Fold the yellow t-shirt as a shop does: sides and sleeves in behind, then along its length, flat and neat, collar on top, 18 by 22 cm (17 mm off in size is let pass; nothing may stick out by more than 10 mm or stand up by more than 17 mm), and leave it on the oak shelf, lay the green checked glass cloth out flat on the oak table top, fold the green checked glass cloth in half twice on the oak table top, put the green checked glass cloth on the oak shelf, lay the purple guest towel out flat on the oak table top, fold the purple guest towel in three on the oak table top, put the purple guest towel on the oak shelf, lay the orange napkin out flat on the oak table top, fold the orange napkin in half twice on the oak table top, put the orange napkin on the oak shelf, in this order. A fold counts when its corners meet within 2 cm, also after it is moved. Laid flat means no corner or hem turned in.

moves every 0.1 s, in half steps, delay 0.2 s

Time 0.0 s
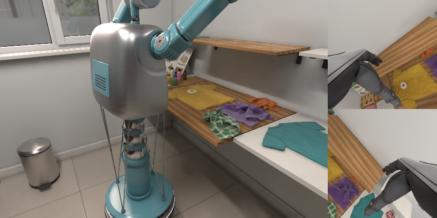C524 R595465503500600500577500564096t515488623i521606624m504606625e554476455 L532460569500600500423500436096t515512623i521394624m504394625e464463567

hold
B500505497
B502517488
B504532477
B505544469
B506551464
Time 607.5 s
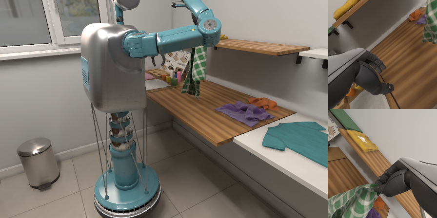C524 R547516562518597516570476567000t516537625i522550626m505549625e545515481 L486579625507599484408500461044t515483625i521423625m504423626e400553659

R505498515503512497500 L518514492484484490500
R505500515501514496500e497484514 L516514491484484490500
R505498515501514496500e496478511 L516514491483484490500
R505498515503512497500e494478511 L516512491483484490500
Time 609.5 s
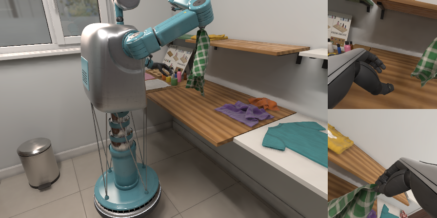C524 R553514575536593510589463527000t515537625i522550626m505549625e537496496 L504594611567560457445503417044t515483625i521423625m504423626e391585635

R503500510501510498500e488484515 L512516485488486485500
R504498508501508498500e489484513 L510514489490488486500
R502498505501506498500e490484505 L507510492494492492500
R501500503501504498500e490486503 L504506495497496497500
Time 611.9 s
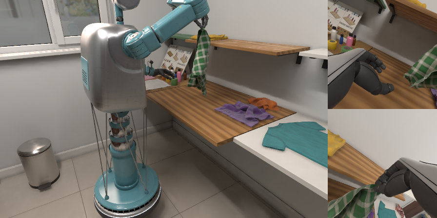C524 R554514577540591507590459516000t515537625i522550626m505549625e533490500 L509599607582543462458501409044t515483625i521423625m504423626e389596616

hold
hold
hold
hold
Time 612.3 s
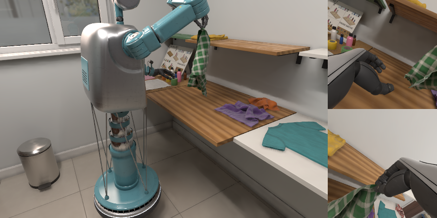C524 R554514577540591507590459516000t515537625i522550626m505549625e533490500 L509599607582543462458501409044t515483625i521423625m504423626e389596616

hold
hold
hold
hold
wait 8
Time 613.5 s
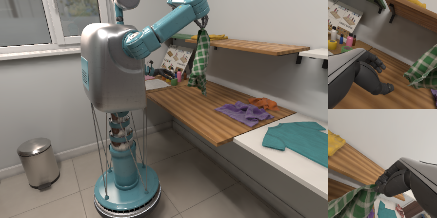C524 R554514577540591507590459516000t515537625i522550626m505549625e533490500 L509599607582542462458501409044t515483625i521423625m504423626e389596616

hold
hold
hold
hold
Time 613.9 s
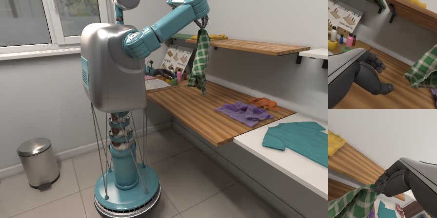C524 R554514577540591507590459516000t515537625i522550626m505549625e533490500 L509599607582542462458501409044t515483625i521423625m504423626e389596616

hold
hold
L503500497t500496500i500502500m500503500
L509502493498498499500t500495500m500501500
L516506485499496497500t501486498i500508499m500504499
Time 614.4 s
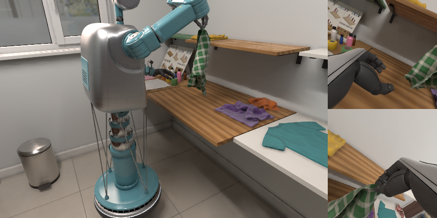C524 R554514577540591507590459516000t515537625i522550626m505549625e533490500 L509599607582543462458501409044t515483625i521423625m504423626e389596616

L523508478499494497500t500498500i500501500m500501500
L529508472498492495500t500492498i500506499m500504499e528522453
L533510467498492495500t499505500i500499500m500501500
L534510465498492495500
